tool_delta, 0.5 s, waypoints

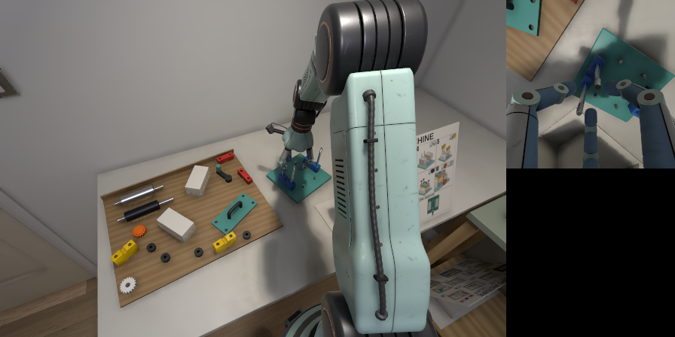R 127 602 560, -7 100 -5, 77 9 63, 41, tips 0 -30 146, 24 14 146, -24 15 146. Base. Head -39 48. Camera 722, 0 74 67, 100 0 0

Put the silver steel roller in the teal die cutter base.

R548427477499499474521t500490500i510505500m490505500 B500500500 E501500
